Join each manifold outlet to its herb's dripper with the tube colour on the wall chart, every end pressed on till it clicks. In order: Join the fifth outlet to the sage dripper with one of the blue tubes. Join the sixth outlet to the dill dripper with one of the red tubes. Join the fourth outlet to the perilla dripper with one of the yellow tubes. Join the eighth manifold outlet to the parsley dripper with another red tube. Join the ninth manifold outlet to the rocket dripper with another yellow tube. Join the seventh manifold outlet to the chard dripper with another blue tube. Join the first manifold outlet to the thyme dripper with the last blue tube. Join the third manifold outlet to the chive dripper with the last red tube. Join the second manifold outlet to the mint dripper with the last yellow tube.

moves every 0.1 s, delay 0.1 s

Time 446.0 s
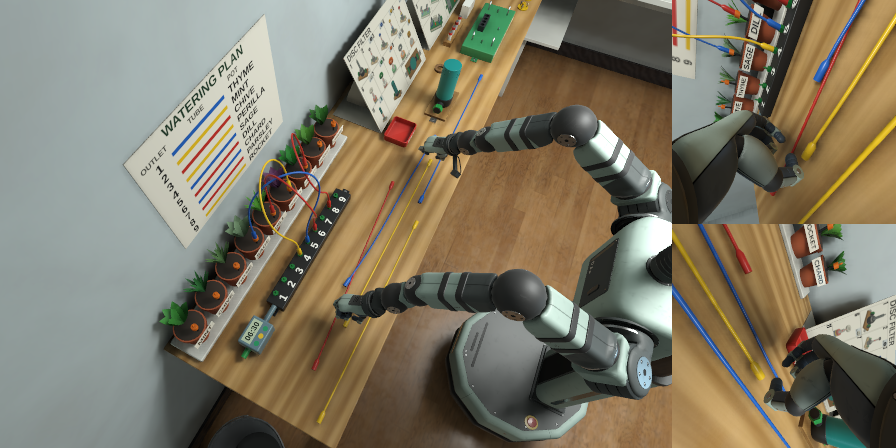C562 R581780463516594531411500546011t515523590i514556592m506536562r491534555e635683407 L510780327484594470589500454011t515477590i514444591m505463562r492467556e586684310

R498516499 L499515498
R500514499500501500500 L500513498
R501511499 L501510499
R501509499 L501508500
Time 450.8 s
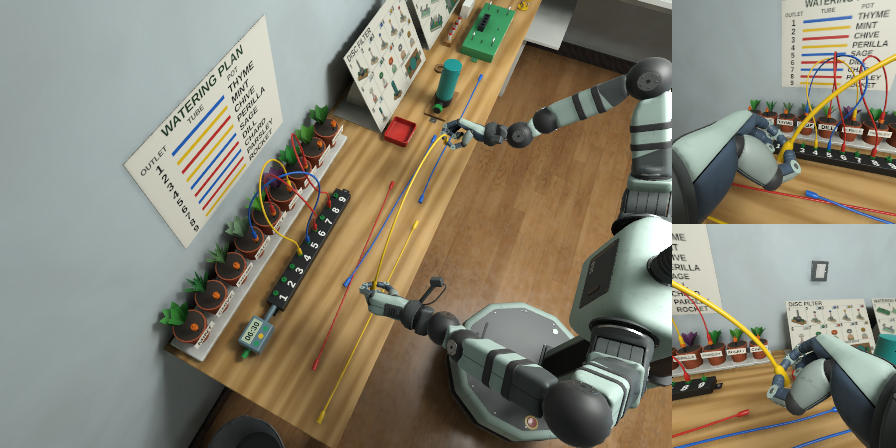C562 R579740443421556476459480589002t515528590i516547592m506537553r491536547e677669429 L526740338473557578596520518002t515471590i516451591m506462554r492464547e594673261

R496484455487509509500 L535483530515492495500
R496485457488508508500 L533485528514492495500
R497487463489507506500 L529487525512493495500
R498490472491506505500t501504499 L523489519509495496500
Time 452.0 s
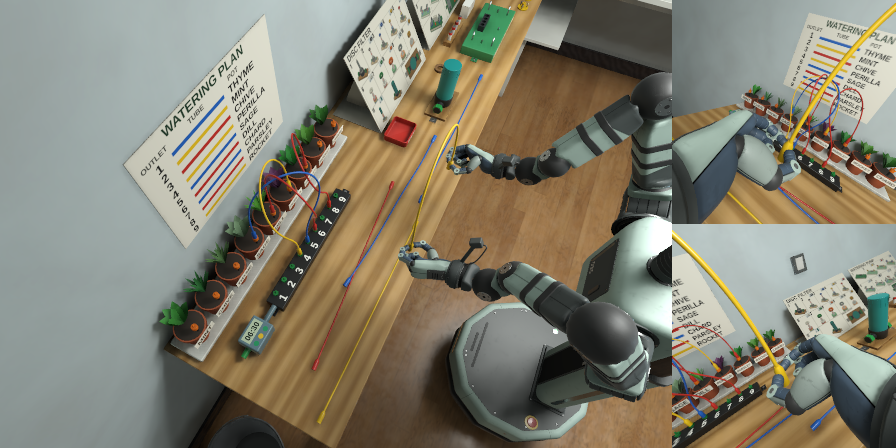C562 R576729416408534478477500597002t515528590i516547592m506537554r491536547e665658405 L546729357463535586592500539002t515471590i516451591m506462554r492464547e603660287

R502500500
L501499499
hold
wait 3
B501496502
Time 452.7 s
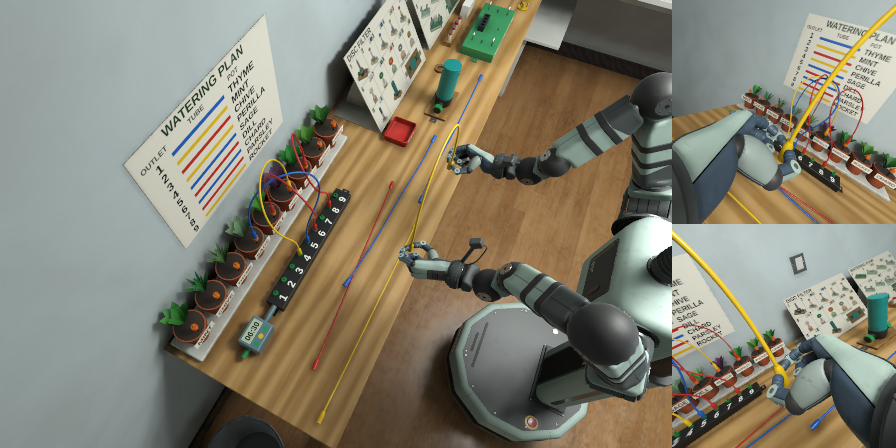C562 R576729416408534478477500597002t515528590i516547592m506537554r491536547e665658405 L546729357463535586592501539002t515471590i516451591m506462554r492464547e603660287

B505488507
B509477513
L502500504 B513467519
B517457525
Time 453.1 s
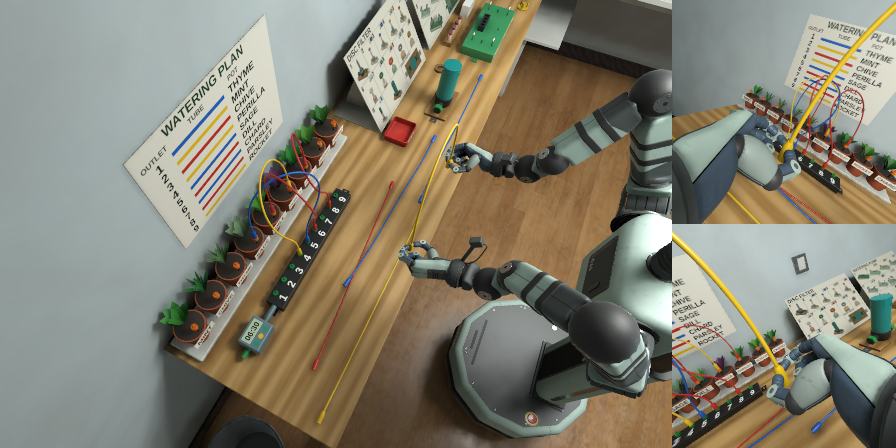C562 R575729418409534477475500597002t515528590i516547592m506537554r491536547e664658410 L546729358462534586591500541002t515471590i516451591m506462554r492464547e604660290

B521449530
B523443533
B525438536
Lt501496499 B526437537
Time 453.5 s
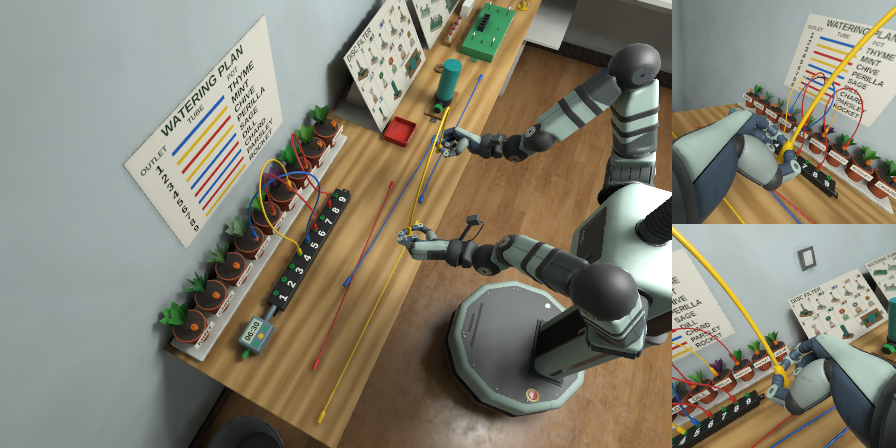C562 R569729432411534469467500595002t515528590i516547592m506537554r491536547e659658430 L545729369455535582588500548002t515471590i516451591m506462554r492464547e609660306

B526437537
B525439536
B524442534
B521448530
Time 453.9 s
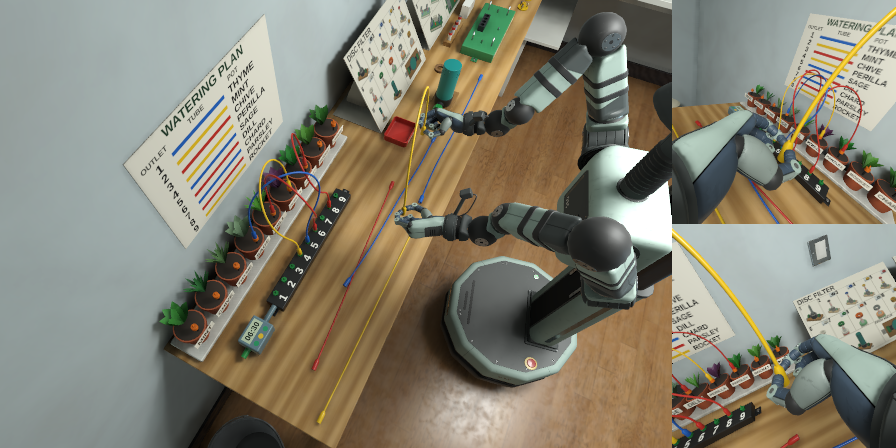C562 R560729447415534460457500590002t515528590i516547592m506537554r491536547e649658455 L543729383446535577582501557002t515471590i516451591m506462554r492464547e613660326

B518456525
B514466520
B510476514
B505487508
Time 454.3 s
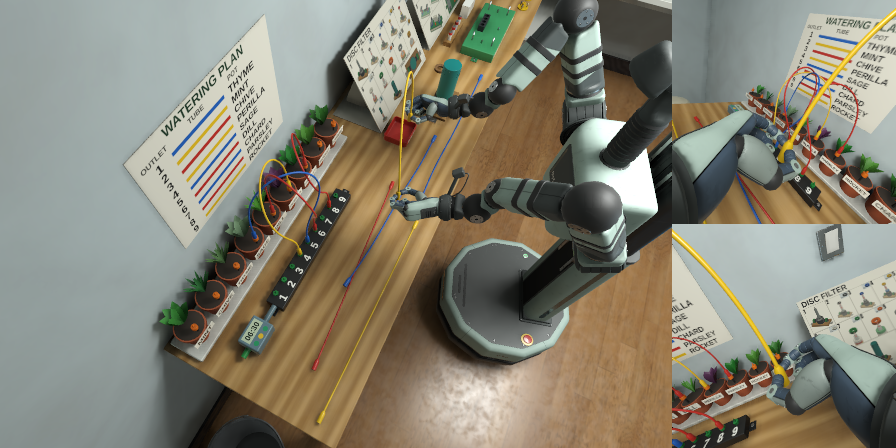C562 R552729459418534453451501587002t515528590i516547592m506537554r491536547e641658472 L540729393440535572577501563002t515471590i516451591m506462554r492464547e615660341

hold
hold
hold
hold
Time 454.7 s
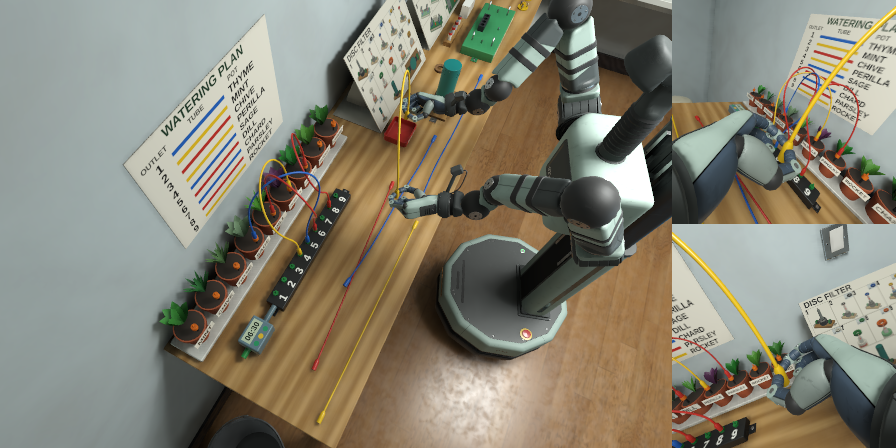C562 R551729459419534452449500586002t515528590i516547592m506537554r491536547e639658475 L540729394439535572576500564002t515471590i516451591m506462554r492464547e615660344

hold
hold
hold
hold
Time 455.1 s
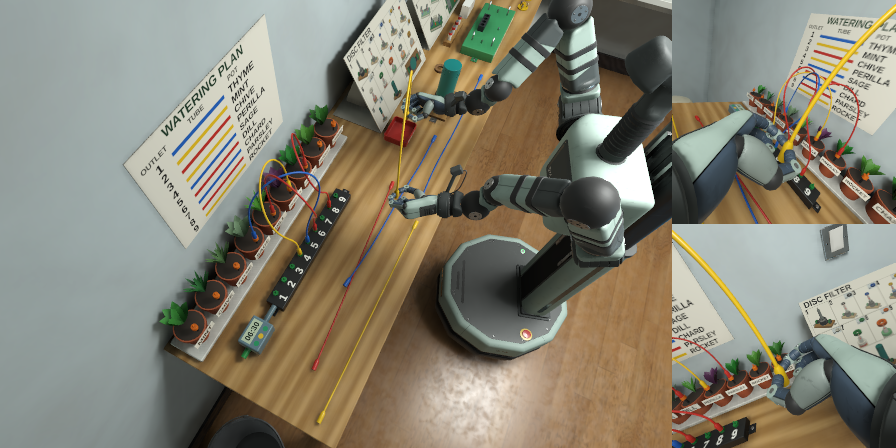C562 R551729460419534452449500586002t515528590i516547592m506537554r491536547e639658475 L540729394440535572577500564002t515471590i516451591m506462554r492464547e615660344

hold
hold
hold
R495501502500501500500t501507497i500494496 L498503499500499500500t502494497i501506497
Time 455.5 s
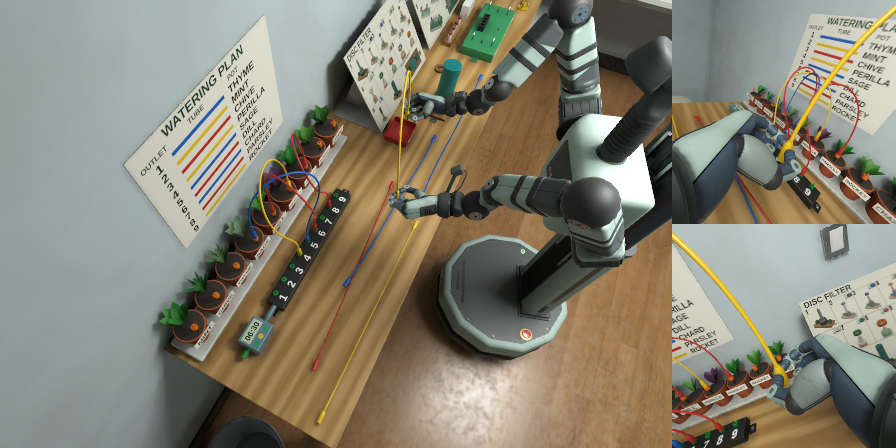C562 R551729460419534452449500586002t515528590i516547592m506537554r491536547e639658475 L540729394439535572576501564002t515471590i516451591m506462554r492464547e615660344

R488503504500502500500i501493496m500500499 L495507499500498500500i501507497
R480506506500503500500t501508496 L491512498500496501500t501493497m500500499
R473508509499505501500t501508497 L487516497501494501500r500499500
R465510511499506501500i501492496 L483520496501493501500
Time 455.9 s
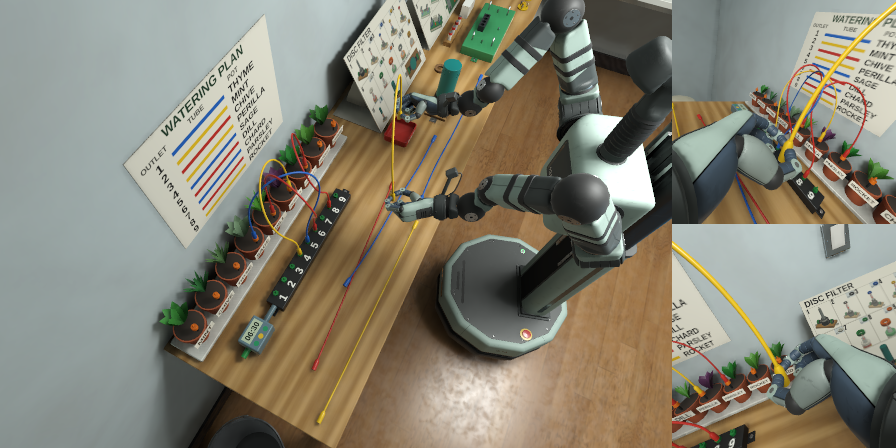C562 R544731461417534455452500588002t515528590i516547592m506537553r491536547e636660475 L537733393436534569574501567001t516471590i516452591m506462553r492464547e612662347

R460511512499507501500 L481523495501492501500
R457512513499507500500 L479526495500492502500
R457512513499507500500t501509496i502491495 L479527497500493501500
R460512510499506501500t501511495i502489494 L480525500501494501500
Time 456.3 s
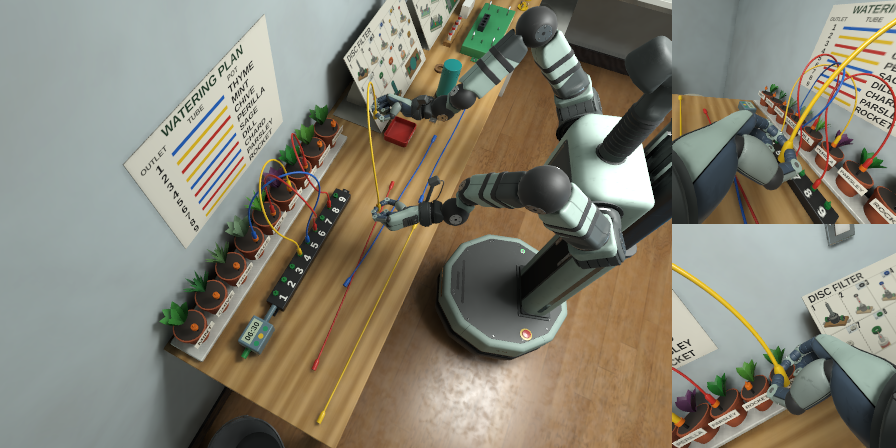C562 R527736467413533463461502592002t515528590i515547592m506537553r491536547e624668472 L528743391429533562566502575001t516471590i516452592m506462553r492463547e602670357

R463513505500505501500t502512494i503488493 L482523503501496501500
R466515499500503501500t502514493i502486491 L484522506
R469516494t503515492i502485490 L485522507500499500500
R472516492500501500500 L486520507
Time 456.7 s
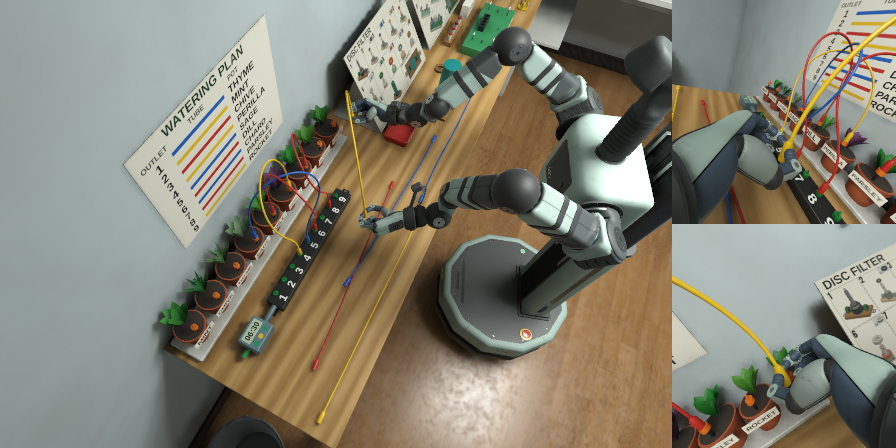C562 R511743469411531468467502594001t515529590i515547592m506537553r491536547e613680469 L519753392426531559563501578001t516471590i516452592m506462553r492463547e594680363

R475514491t502514492i503487491r500500499 L488517506
R480511492t501509496i502491495 L491513505
R487508494t501507497i502493496 L494509504
R494503497 L498504502
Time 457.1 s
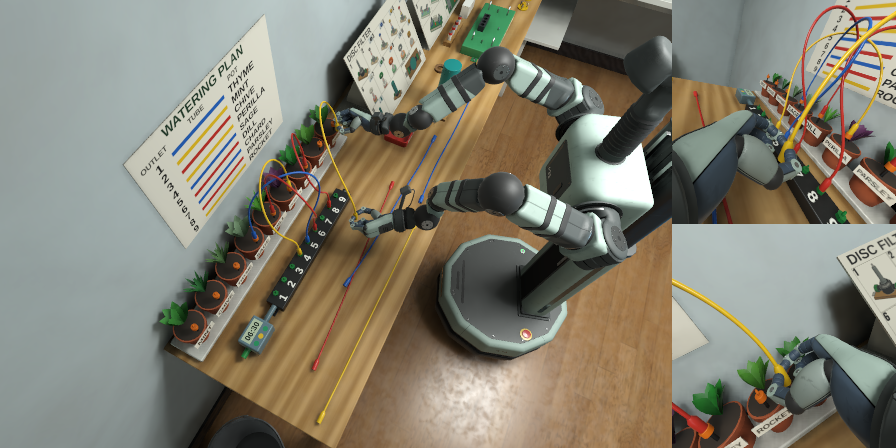C562 R500749465411532468467502594001t515529590i517547592m506537553r491536547e606690465 L514760395426531559562501578001t516471590i516452592m506462553r492463547e590687366

hold
Ri500492495
hold
hold
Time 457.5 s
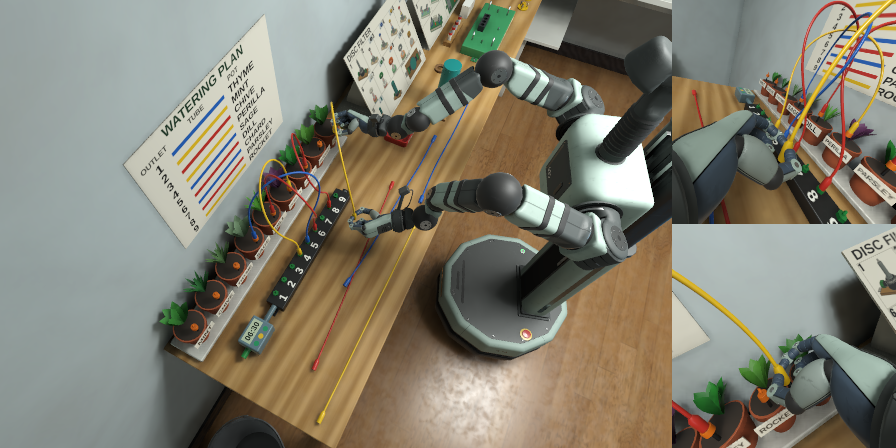C562 R500749465411532468467502594001t515529590i517547592m506537553r491536546e605692464 L514761395426531559562501578001t516471590i516452592m506462553r492463547e589689367

hold
hold
hold
hold
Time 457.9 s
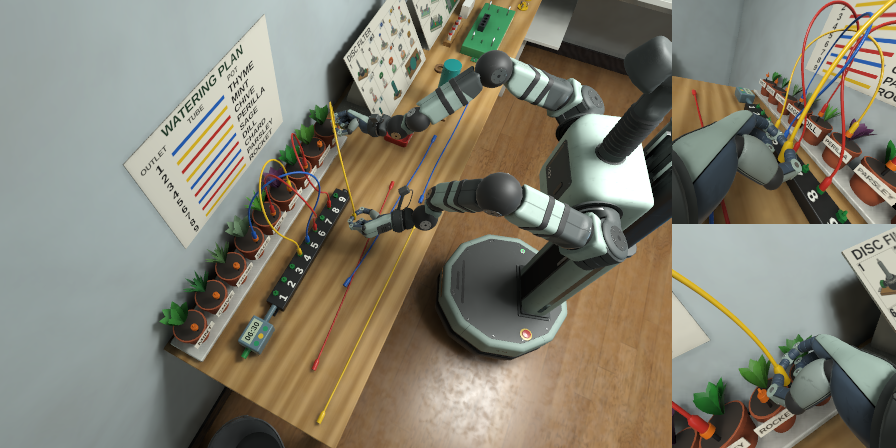C562 R499749465411532468467502594001t515529590i517547592m506537553r491536546e605692464 L514761395426532559562501578001t516471590i516452592m506462553r492463547e589689367

hold
hold
hold
hold
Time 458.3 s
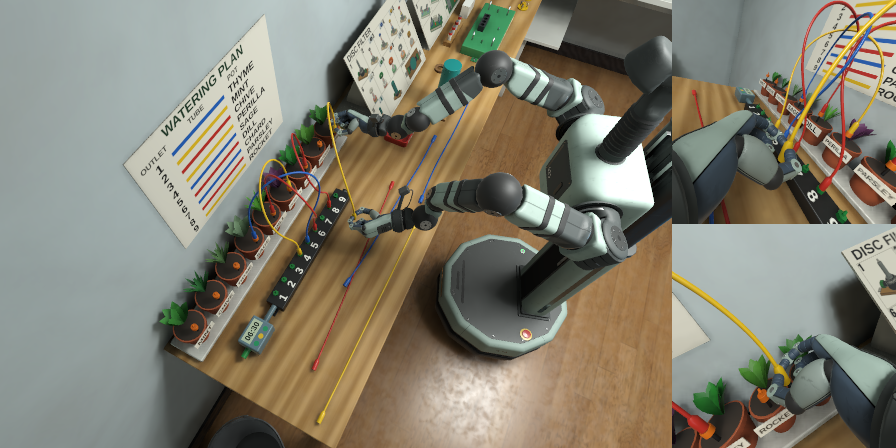C562 R499749465411532468467502594001t515529590i517547592m506537553r491536546e605692464 L514761395426532559562501578001t516471590i516452592m506462553r492463547e589689367

hold
hold
R498500498499500500500 Lt499494498i501508496
R493500496
R488501493498500500500
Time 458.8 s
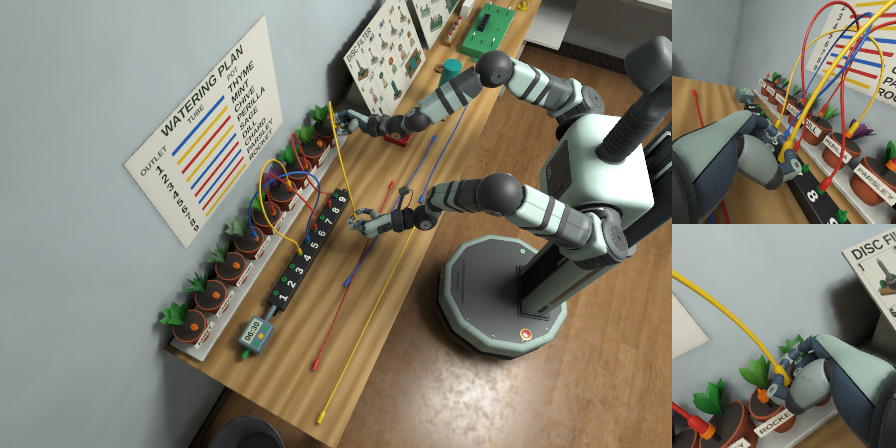C562 R499749465410531468467502595001t515529590i517547592m506537553r491536546e604693464 L514761395426531559562501578001t516471590i515452592m506462553r492463547e589689367

R484501492498500501500
R483502491498500501500
R483501491498500500500
R487500492498500500500
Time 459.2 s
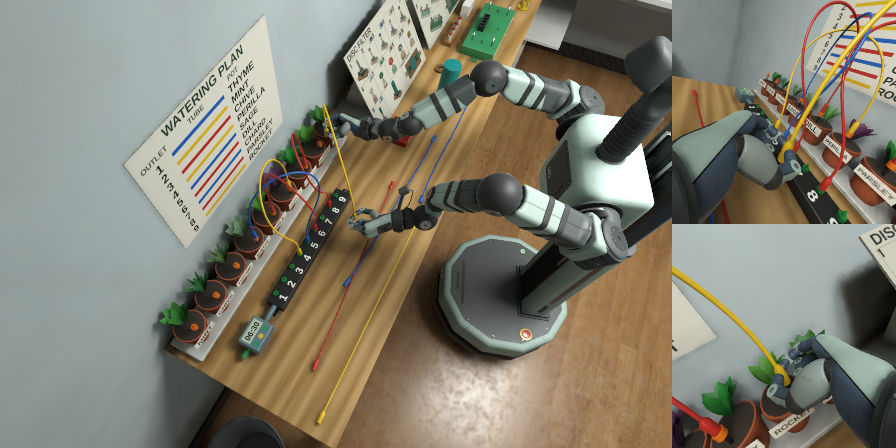C562 R492750462410530468467505594001t515529590i517547592m506537553r491536546e602699462 L514761395426532559562501578001t515471590i515452592m506462553r492463547e589689367

R491500494
hold
R500499499
hold
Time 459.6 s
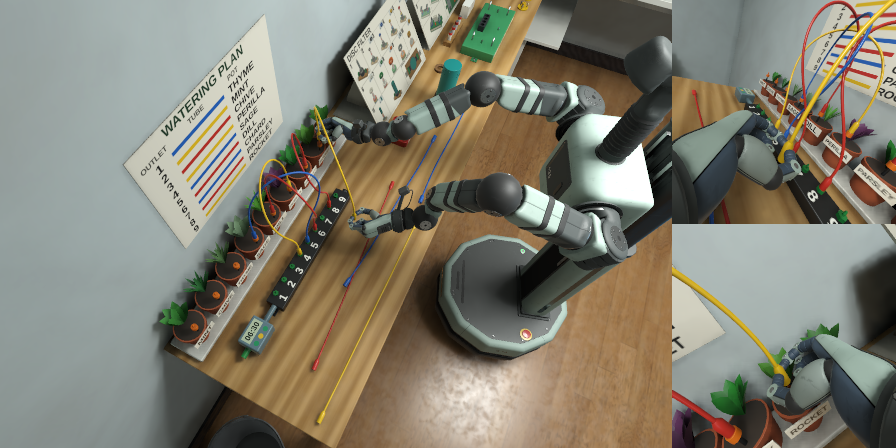C562 R488751459410530467467506594001t515529590i517547592m506537553r491536546e600704459 L514761395426532559562501578001t515471590i515452592m506462553r492463547e589689367

hold
hold
hold
hold
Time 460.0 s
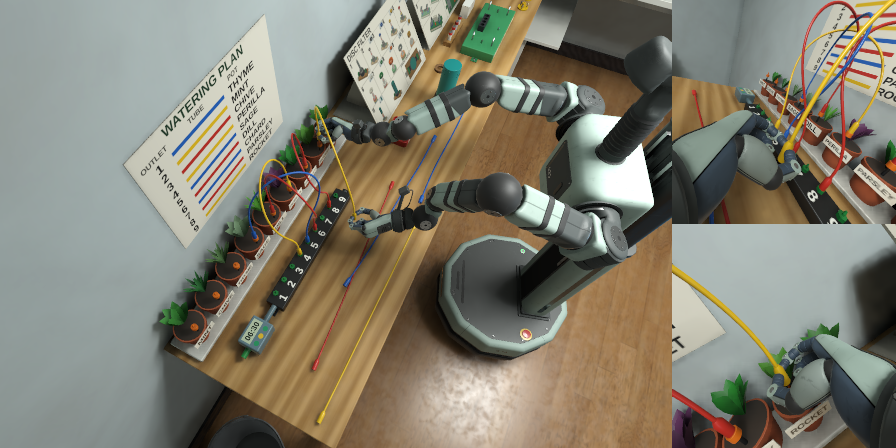C562 R488751459410530467467506594001t515529590i517547592m506537553r491536546e600704459 L514761395426531559562501578001t515471590i515452592m506462553r492463547e589689367

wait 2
R501502501
R501504501
R501505500
R501504500
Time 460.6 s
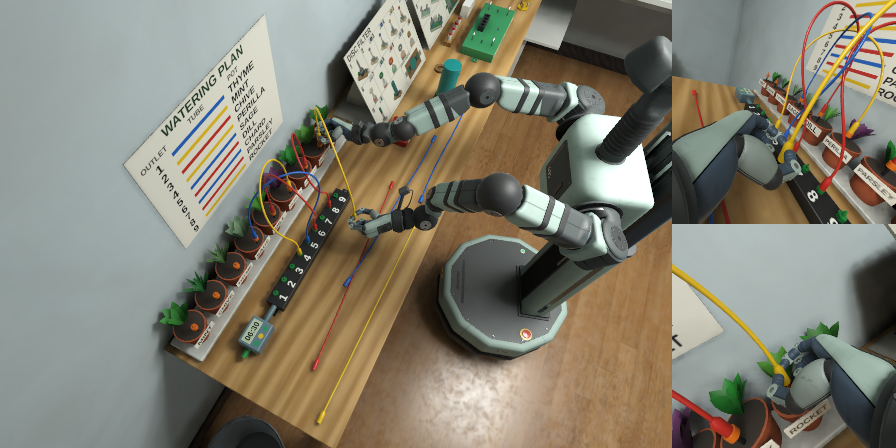C562 R488752459410530467467506594001t515529590i517547592m506537553r491536546e600705459 L514761395426531559562501578001t515471590i515452592m506462553r492463547e589689367

R502505500500500501500
R502504500
R502505500500500502500
R501505500t502509496i500491494
